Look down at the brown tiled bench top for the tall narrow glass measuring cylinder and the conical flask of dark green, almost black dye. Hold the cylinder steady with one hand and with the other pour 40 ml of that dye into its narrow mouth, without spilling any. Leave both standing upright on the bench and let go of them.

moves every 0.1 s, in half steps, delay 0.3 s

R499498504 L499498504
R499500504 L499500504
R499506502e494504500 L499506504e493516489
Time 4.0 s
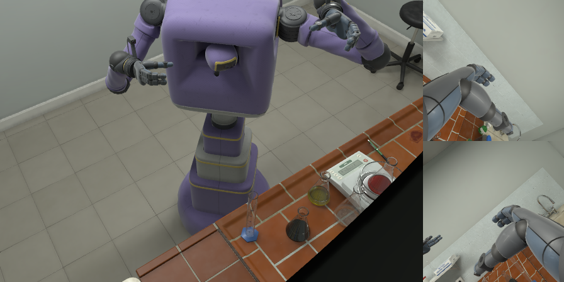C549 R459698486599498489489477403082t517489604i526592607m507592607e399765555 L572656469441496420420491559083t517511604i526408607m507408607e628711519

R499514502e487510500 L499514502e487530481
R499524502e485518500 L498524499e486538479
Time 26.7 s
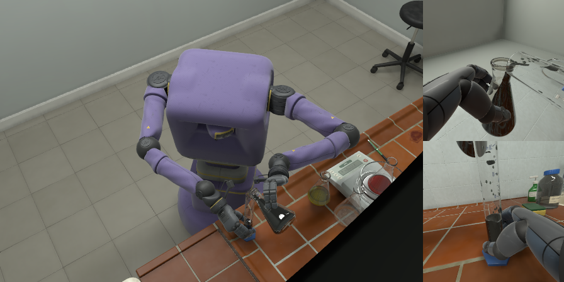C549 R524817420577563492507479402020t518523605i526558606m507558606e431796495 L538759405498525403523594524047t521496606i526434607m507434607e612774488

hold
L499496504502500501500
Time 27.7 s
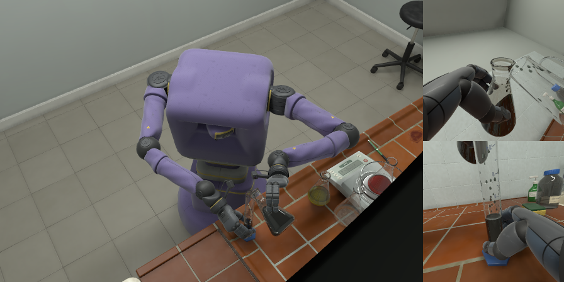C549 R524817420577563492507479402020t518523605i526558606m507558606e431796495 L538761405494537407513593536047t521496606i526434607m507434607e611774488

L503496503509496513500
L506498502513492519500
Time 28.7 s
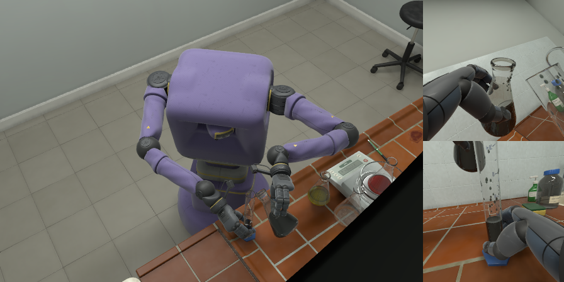C549 R524817420577563492507479402020t518523605i526558606m507558606e431795495 L543764405490553416483582554047t521496606i526434607m507434607e611773488

L526528516519490527500
L527536521519490527500
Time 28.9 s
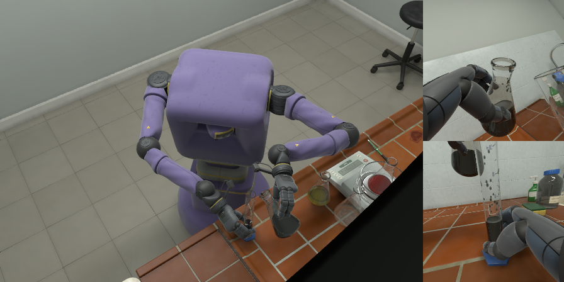C549 R524817420577563492507479402020t518523605i526558606m507558606e431795495 L546767406487560421470574561047t521496606i526434607m507434607e612773489

L526538525519490527500
L525542527521490527500
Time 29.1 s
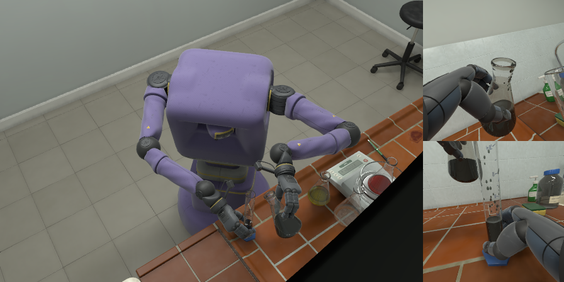C549 R524817420577563492507479402020t518523605i526558606m507558606e431795495 L548770407484563424463567564047t521496606i526434607m507434607e613773489

L524548530521490527500
L525552533519490527500e523516522
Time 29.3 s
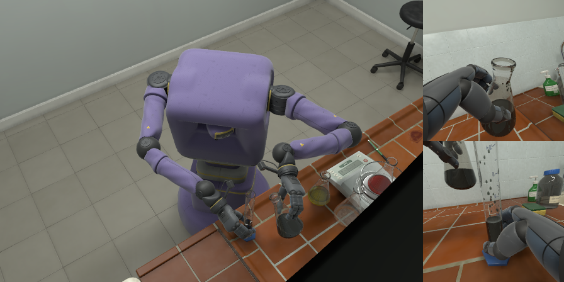C549 R524817420577563492507479402020t518523605i526558606m507558606e431795495 L552775410479567429451556567047t521496606i526434607m507434607e616776492

L525558535519490527500e527514527
L522564538521490527500i500532485m500521493
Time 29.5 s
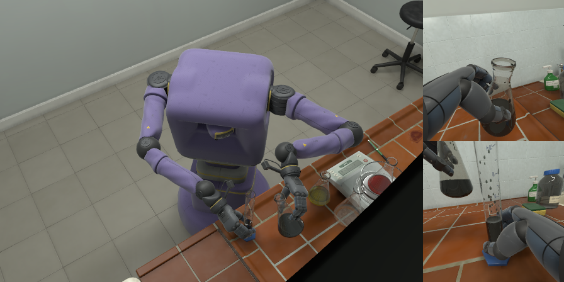C549 R524817420577563492507479402020t518523605i526558606m507558606e431795495 L554779412475570433445547569047t521496606i526434607m507434607e617777493

L518566537522492525500
L513566533516492522500
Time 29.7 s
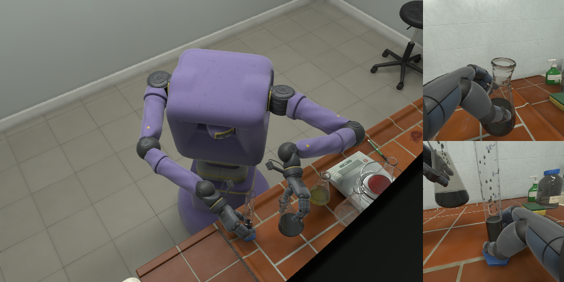C549 R524817420577563492507479402020t518523605i526558606m507558606e431796495 L557787416469572438437533570047t521496606i526434607m507434607e621780497

L509558526512494516500
L505546516
